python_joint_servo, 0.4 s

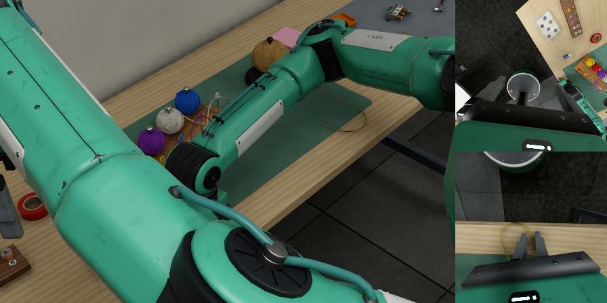R joints 50 57 -68 112 67 -87 -95, 498 -297 812, -1 0 -100, 55 83 -1, 17. L joints 122 5 -104 60 -57 98 -127, 649 -17 1259, 0 0 -100, 0 -100 0, 110. Torso joints 638. Camera 395 514 1763, 4 -75 -66, -100 -1 -5
right.servo_j([0.878, 0.993, -1.189, 1.956, 1.165, -1.513, -1.653])
right.gripper.move(0.017)
left.servo_j([2.134, 0.088, -1.808, 1.041, -1.001, 1.708, -2.217])
left.gripper.move(0.110)
torso.move(0.638)

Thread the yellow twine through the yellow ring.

right.servo_j([0.878, 0.993, -1.189, 1.957, 1.166, -1.513, -1.653])
right.gripper.move(0.008)
